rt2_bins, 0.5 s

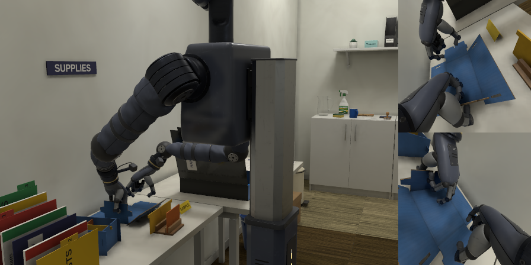R 548 -244 49, 0 0 -100, 84 55 0, 33, tips 16 13 112, 16 79 111, 6 44 74, -10 40 67, -22 39 60. L 516 -81 32, -18 23 -96, -31 91 28, 32, tips 16 -21 107, 20 -35 72, 6 -101 124, -13 -109 121, -21 -39 60. Base. Camera -498 1073 577, 49 -86 -15, -87 -50 -1

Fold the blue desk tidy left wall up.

0 129 116 125 128 132 54 208 128 136 127 129 120 127 128 128 127 128 128 126 128 128 127 128 128 128 128 128 128 166 128 128 128 128 128 128 128 128 128 128 128 128 128 128 128 128 128 128
